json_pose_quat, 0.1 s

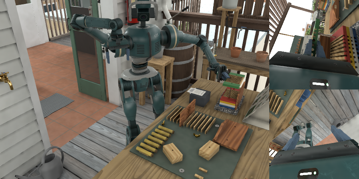R 351 -299 400, 0 0 -100, 0 -100 0, 110. L 485 427 187, 96 -27 0, 0 0 -100, 15. Base. Camera 1640 -691 920, -82 31 -47, 37 93 -3
{"right": {"position": [0.351, -0.299, 0.400], "rotation": [0.000, -1.000, 0.000, 0.000], "gripper": 0.110}, "left": {"position": [0.485, 0.427, 0.187], "rotation": [0.429, -0.428, 0.564, -0.562], "gripper": 0.015}, "base": [0.000, 0.000, 0.000]}

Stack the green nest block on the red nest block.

{"right": {"position": [0.351, -0.300, 0.400]}, "left": {"position": [0.485, 0.427, 0.182], "rotation": [0.430, -0.427, 0.563, -0.562], "gripper": 0.000}}
